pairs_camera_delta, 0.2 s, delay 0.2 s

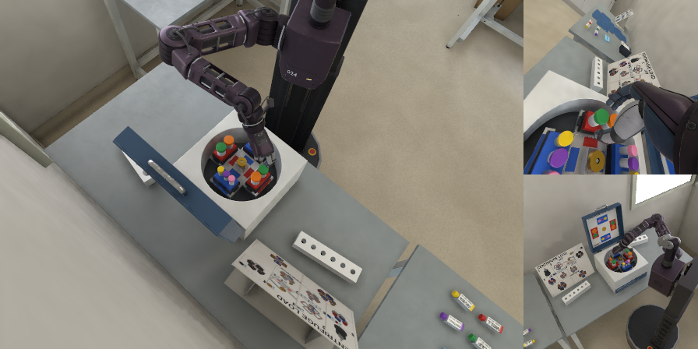R 6 -62 1026, -8 38 92, 50 81 -29, 46, tips 13 10 105, 20 68 105, 5 68 105, -9 34 53, -19 34 48. Base. Camera 1932, 10 -38 -92

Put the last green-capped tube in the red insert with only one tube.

position x=-3 y=-67 z=-29 rotation rx=+0.3 ry=+0.0 rz=+0.0 grip=-1 thumb thumb_x=+0 thumb_y=+0 thumb_z=+0 index index_x=+0 index_y=+0 index_z=+0 middle middle_x=+0 middle_y=+0 middle_z=+0 ring ring_x=+0 ring_y=+0 ring_z=+3 little little_x=+1 little_y=+0 little_z=+1
